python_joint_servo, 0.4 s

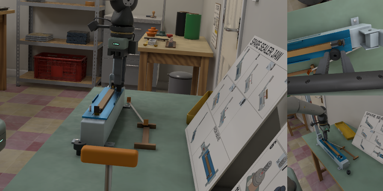R joints 6 15 30 104 -9 63 -145, 475 154 103, 0 0 -100, 14 99 0, 25. Torso joints 369. Base. Camera 624 -1091 360, -6 97 -23, 99 8 7
arm.servo_j([0.104, 0.264, 0.524, 1.821, -0.149, 1.092, -2.532])
arm.gripper.move(0.025)
torso.move(0.369)
base.move(0.000, 0.000, 0.000)

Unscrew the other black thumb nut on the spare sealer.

arm.servo_j([0.105, 0.264, 0.524, 1.821, -0.149, 1.092, -2.540])
arm.gripper.move(0.035)
